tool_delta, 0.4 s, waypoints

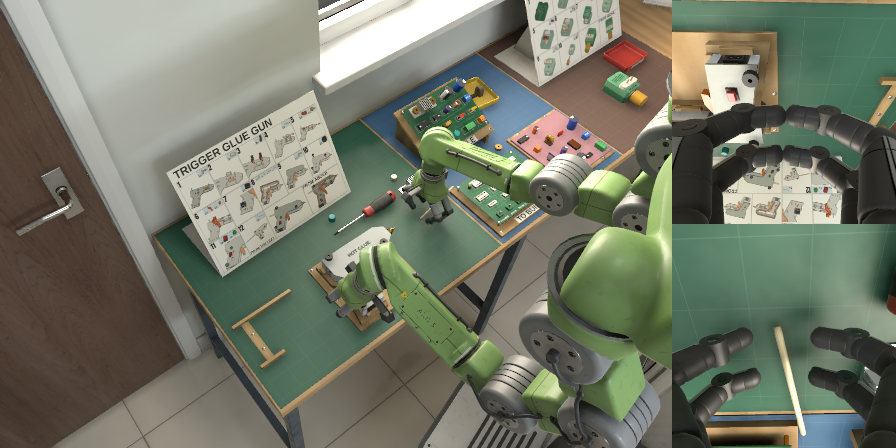R 230 1253 940, 1 100 0, -61 0 79, 42, tips 18 -30 134, 18 28 132, -18 28 132, -18 -28 132. L 24 1129 617, -21 94 27, -80 0 -61, 0, tips 19 8 130, 18 -6 129, -18 -8 130, -18 6 130. Base. Camera 2009, 0 81 58, 100 0 0

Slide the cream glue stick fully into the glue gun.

R500507500500500500498t500501497i500500499m500500499r500500499 L500499500500500500500t500494496i500509494m500509494r500491494 B500500500
